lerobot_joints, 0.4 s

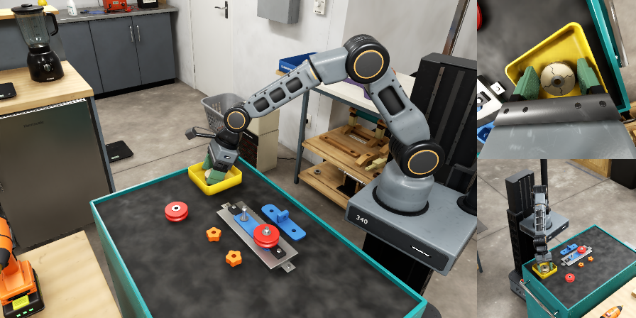R joints 47 30 94 13 32 153, 461 -397 27, 37 -22 -90, -50 -87 1, 66. Torso joints 502. Base. Camera 975 249 598, -59 -61 -54, -72 69 0
{"j1.pos": 47.0, "j2.pos": 30.3, "j3.pos": 94.3, "j4.pos": 13.1, "j5.pos": 31.8, "j6.pos": 152.9, "grip.pos": 70, "t1.pos": 502.5, "forward.pos": 0.0, "left.pos": 0.0, "turn_left.pos": 0.0}

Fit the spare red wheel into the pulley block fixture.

{"j1.pos": 47.0, "j2.pos": 29.4, "j3.pos": 93.9, "j4.pos": 12.7, "j5.pos": 32.9, "j6.pos": 153.4, "grip.pos": 71, "t1.pos": 502.6, "forward.pos": 0.0, "left.pos": 0.0, "turn_left.pos": 0.0}
